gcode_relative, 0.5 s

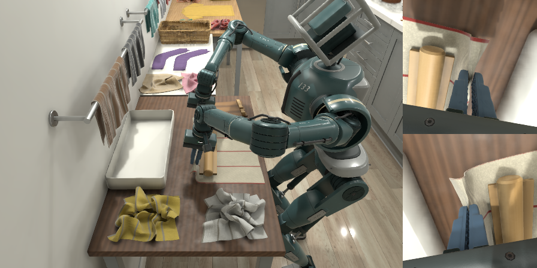R 493 -107 70, 21 0 -98, -98 0 -21, 2. L 496 145 67, 21 1 -98, 98 -1 21, 7. Base. Camera 457 972 819, 1 -80 -61, -100 0 -2

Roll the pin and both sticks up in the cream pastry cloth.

T1 G91 G1 X-43.9 Y0.5 Z4.2 A0.0 B-13.3 C-0.2 S0.0
T2 G91 G1 X-39.9 Y-0.8 Z4.3 A0.0 B-13.4 C0.0 S6.7
